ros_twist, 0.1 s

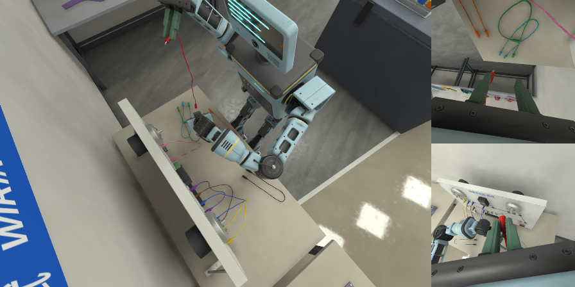R 457 -100 712, 64 37 -67, 50 -87 1, 12. L 446 -51 263, -17 -64 -74, 97 -26 0, 44. Base. Camera 657 403 1133, -22 -30 -93, -80 60 -1

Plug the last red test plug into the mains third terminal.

right_twist: {linear: {x: 0.000, y: 0.000, z: 0.000}, angular: {x: 0.00, y: 0.00, z: 0.00}}
right_gripper: {position: 0.000}
left_twist: {linear: {x: 0.000, y: 0.000, z: 0.000}, angular: {x: 0.00, y: 0.00, z: 0.00}}
left_gripper: {position: 0.044}
cmd_vel: {linear: {x: 0.000, y: 0.000}, angular: {z: 0.00}}
